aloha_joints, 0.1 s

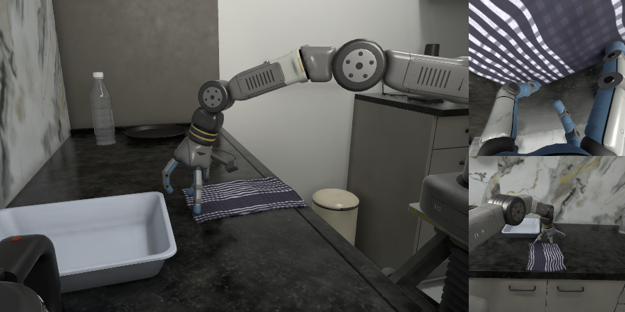R joints 28 71 39 3 47 -43, 577 -287 842, 36 -15 -92, 91 26 32, 34, tips 0 -24 123, 96 0 108, 0 24 123, -96 0 109. Torso joints 184. Camera 636 452 1134, -23 -93 -28, -97 25 -1
[0.489, 1.239, 0.680, 0.048, 0.820, -0.753, 0.27, 0.000, -0.024, 0.123, 0.096, 0.000, 0.108, 0.000, 0.024, 0.123, -0.096, 0.000, 0.109, 0.184]

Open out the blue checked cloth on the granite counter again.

[0.497, 1.133, 0.816, 0.048, 0.787, -0.752, 0.28, 0.000, -0.025, 0.123, 0.094, 0.000, 0.111, 0.000, 0.024, 0.123, -0.096, 0.000, 0.109, 0.184]
